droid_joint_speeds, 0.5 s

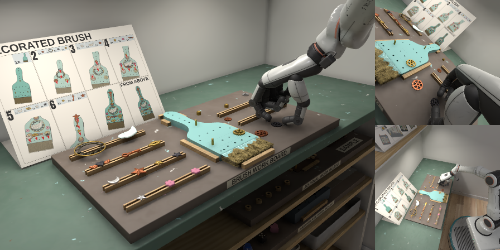R joints 72 25 97 31 61 -112, 373 -520 826, 3 0 -100, 100 -8 3, 13, tips 24 42 155, 24 91 157, 9 62 105, -14 57 94, -30 56 84. Torso joints 369. Base. Camera 183 320 1205, 44 -80 -41, -89 -46 -4

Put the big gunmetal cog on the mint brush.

[0.00, 0.01, 0.01, 0.02, -0.02, -0.02, 0.91, 0.000, 0.000, 0.000, 0.000, -0.003, 0.000, 0.000, 0.000, 0.000, 0.000, 0.000, 0.000, 0.000, 0.000, 0.000, 0.000, 0.000, 0.000, 0.000]
